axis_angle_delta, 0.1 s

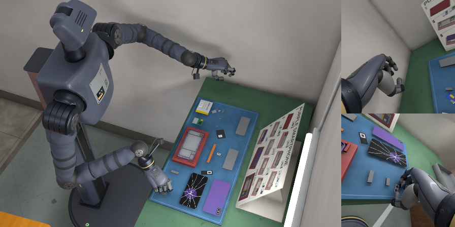R 397 -171 12, 0 0 -100, 86 -50 0, 16, tips 17 25 106, 17 69 108, 6 43 74, -10 40 66, -22 39 60. L 569 397 150, 43 15 -89, -86 -23 -45, 13, tips 17 -27 106, 17 -66 108, 7 -44 74, -10 -40 66, -22 -39 60. Camera 719 -955 1548, -20 60 -78, 96 26 -5

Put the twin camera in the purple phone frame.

right position: 0.0 0.0 -0.6; gripper: 1.5; thumb: 0.0 0.0 0.0; index: 0.0 -0.1 0.0; middle: 0.0 0.0 0.0; ring: 0.0 0.0 -0.1; little: 0.0 0.0 0.0
left position: 0.0 0.0 0.0; gripper: 1.3; thumb: 0.0 -0.1 0.0; index: 0.0 0.0 0.0; middle: 0.0 0.0 0.0; ring: 0.0 0.0 0.0; little: 0.0 0.0 0.0
